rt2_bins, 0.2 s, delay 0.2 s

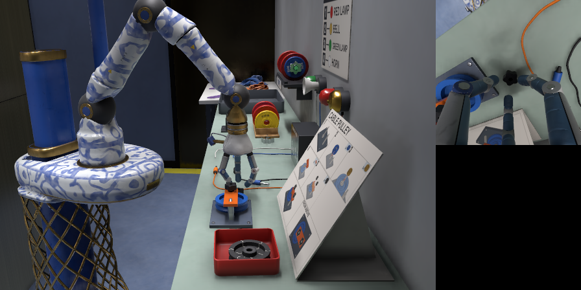R 473 137 900, 0 0 -100, 49 87 0, 39, tips 0 -27 147, 24 14 147, -24 14 147. Base. Camera 1038 -883 1345, -51 82 -27, 85 52 -3

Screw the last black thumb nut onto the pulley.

0 127 130 120 128 128 128 185 128 128 128 128 128 128 128 128 128 128 128 128
